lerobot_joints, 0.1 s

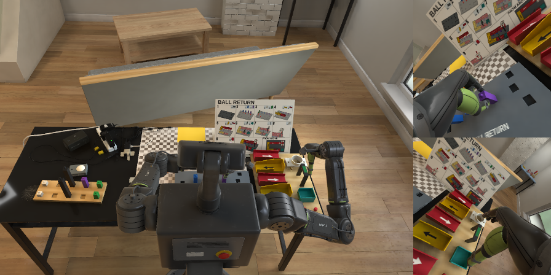R joints 1 56 29 112 61 -91 3, 403 -473 222, -2 0 -100, 100 1 -2, 96, tips 15 -12 123, 21 106 124, 4 106 125, -13 107 122, -28 104 102. L joints 67 -3 -93 86 30 -88 92, 454 -125 75, -1 1 -100, -100 -1 1, 7, tips 15 -31 124, 15 -60 126, 6 -45 63, -10 -43 56, -22 -42 51. Torso joints 384. Base. Camera -448 56 1247, 70 -6 -71, -4 -100 5
{"right_j1.pos": 1.2, "right_j2.pos": 55.8, "right_j3.pos": 29.1, "right_j4.pos": 112.3, "right_j5.pos": 60.9, "right_j6.pos": -91.0, "right_j7.pos": 3.1, "right_grip.pos": 100, "right_thumb_x.pos": 15.0, "right_thumb_y.pos": -12.1, "right_thumb_z.pos": 123.0, "right_index_x.pos": 21.1, "right_index_y.pos": 105.7, "right_index_z.pos": 124.2, "right_middle_x.pos": 4.0, "right_middle_y.pos": 106.4, "right_middle_z.pos": 125.3, "right_ring_x.pos": -12.5, "right_ring_y.pos": 106.8, "right_ring_z.pos": 121.6, "right_little_x.pos": -28.2, "right_little_y.pos": 104.4, "right_little_z.pos": 102.2, "left_j1.pos": 66.8, "left_j2.pos": -3.0, "left_j3.pos": -92.9, "left_j4.pos": 85.5, "left_j5.pos": 30.3, "left_j6.pos": -87.6, "left_j7.pos": 92.0, "left_grip.pos": 7, "left_thumb_x.pos": 15.3, "left_thumb_y.pos": -30.6, "left_thumb_z.pos": 124.4, "left_index_x.pos": 15.5, "left_index_y.pos": -60.2, "left_index_z.pos": 125.6, "left_middle_x.pos": 6.3, "left_middle_y.pos": -45.1, "left_middle_z.pos": 62.7, "left_ring_x.pos": -10.0, "left_ring_y.pos": -43.1, "left_ring_z.pos": 55.8, "left_little_x.pos": -21.8, "left_little_y.pos": -41.8, "left_little_z.pos": 50.7, "t1.pos": 383.7, "forward.pos": 0.0, "left.pos": 0.0, "turn_left.pos": 0.0}

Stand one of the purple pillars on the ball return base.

{"right_j1.pos": 1.2, "right_j2.pos": 55.8, "right_j3.pos": 29.1, "right_j4.pos": 112.3, "right_j5.pos": 60.9, "right_j6.pos": -91.0, "right_j7.pos": 3.1, "right_grip.pos": 100, "right_thumb_x.pos": 14.9, "right_thumb_y.pos": -12.0, "right_thumb_z.pos": 123.1, "right_index_x.pos": 21.1, "right_index_y.pos": 105.6, "right_index_z.pos": 124.3, "right_middle_x.pos": 3.9, "right_middle_y.pos": 106.3, "right_middle_z.pos": 125.3, "right_ring_x.pos": -12.6, "right_ring_y.pos": 106.7, "right_ring_z.pos": 121.6, "right_little_x.pos": -28.2, "right_little_y.pos": 104.3, "right_little_z.pos": 102.2, "left_j1.pos": 66.5, "left_j2.pos": -3.1, "left_j3.pos": -93.1, "left_j4.pos": 85.1, "left_j5.pos": 30.0, "left_j6.pos": -87.2, "left_j7.pos": 92.0, "left_grip.pos": 0, "left_thumb_x.pos": 16.8, "left_thumb_y.pos": -46.4, "left_thumb_z.pos": 119.5, "left_index_x.pos": 18.5, "left_index_y.pos": -45.8, "left_index_z.pos": 120.6, "left_middle_x.pos": 6.2, "left_middle_y.pos": -45.1, "left_middle_z.pos": 62.7, "left_ring_x.pos": -10.1, "left_ring_y.pos": -43.3, "left_ring_z.pos": 55.7, "left_little_x.pos": -21.4, "left_little_y.pos": -41.9, "left_little_z.pos": 50.7, "t1.pos": 383.7, "forward.pos": 0.1, "left.pos": 0.1, "turn_left.pos": 0.0}
